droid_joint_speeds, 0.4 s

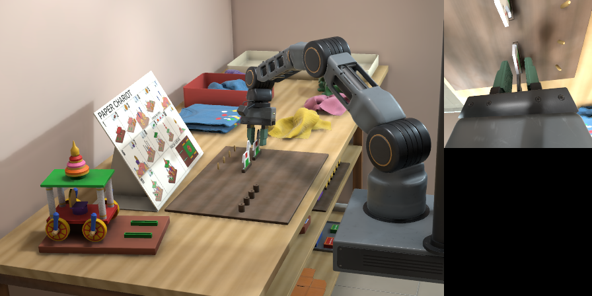R joints 41 52 65 13 74 -134, 505 -330 55, 0 27 -96, 100 -2 0, 26. Torso joints 408. Base. Camera -94 1675 815, 31 -88 -35, -95 -32 -5

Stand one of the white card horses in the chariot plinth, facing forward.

[0.00, 0.00, 0.00, 0.00, 0.00, 0.00, 1.00, 0.000, 0.000, 0.000, 0.000]
